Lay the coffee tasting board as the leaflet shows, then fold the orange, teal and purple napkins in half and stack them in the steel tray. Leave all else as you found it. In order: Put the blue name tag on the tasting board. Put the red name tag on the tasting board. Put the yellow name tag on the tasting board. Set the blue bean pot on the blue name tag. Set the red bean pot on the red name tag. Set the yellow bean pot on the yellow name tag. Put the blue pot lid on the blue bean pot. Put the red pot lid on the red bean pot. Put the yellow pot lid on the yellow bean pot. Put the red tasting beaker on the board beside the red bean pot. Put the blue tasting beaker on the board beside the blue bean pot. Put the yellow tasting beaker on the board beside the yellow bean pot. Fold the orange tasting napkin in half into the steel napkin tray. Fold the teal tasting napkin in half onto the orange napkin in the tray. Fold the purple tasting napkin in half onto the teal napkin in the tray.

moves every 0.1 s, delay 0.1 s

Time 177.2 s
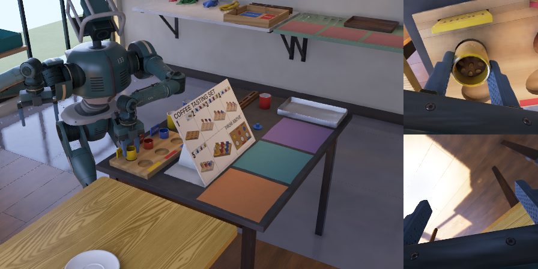C528 R344698656500600500593500537110e281677674 L426737664499600500583501555043e470685726

L500507500
L500506500
L500505500
L500504500
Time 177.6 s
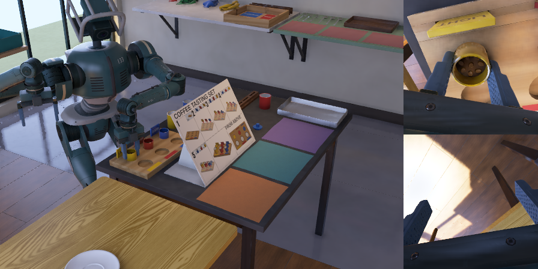C528 R344698656500600500593500537110e281677674 L426740664500600500584500555043e470687726

hold
hold
L500502500500500500516
L500501500
hold
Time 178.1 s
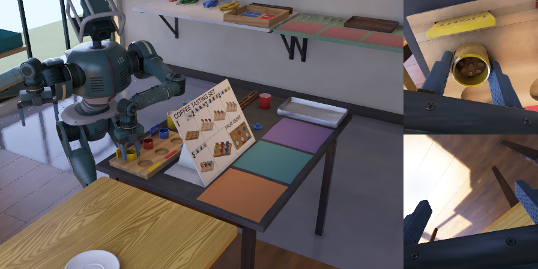C528 R344698656500600500593500537110e281677674 L426740664499600500584501555047e470687726

hold
hold
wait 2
L500491500
L500481500e500487499
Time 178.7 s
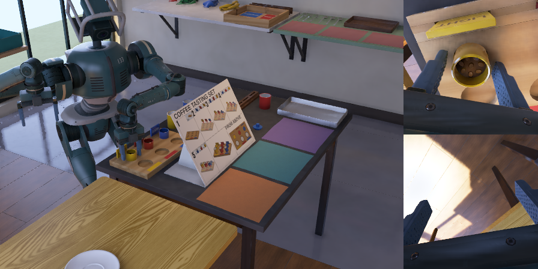C528 R344698656500600500593500537110e281677674 L426741664499600500584501555059e470687726

L501472502e502481499
L505468506501500499500
L515473518
L525482530
